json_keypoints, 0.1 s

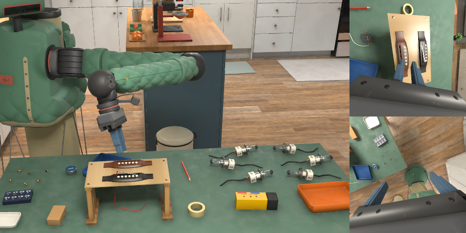R 539 70 383, 0 0 -100, 0 -100 0, 110. L 683 591 196, 27 29 -92, 96 -12 24, 18. Camera 1779 874 834, -90 -10 -43, -11 99 0
{"right": {"points": [539.3, 70.3, 503.4, 539.1, 135.0, 383.2, 539.0, 5.0, 383.5]}, "left": {"points": [650.9, 555.6, 306.7, 701.2, 588.2, 201.0, 664.6, 592.8, 191.9]}}

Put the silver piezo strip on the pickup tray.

{"right": {"points": [539.0, 70.1, 503.4, 538.8, 134.9, 383.4, 538.8, 4.9, 383.5]}, "left": {"points": [686.2, 569.7, 314.1, 725.4, 594.3, 201.8, 688.0, 594.5, 195.2]}}
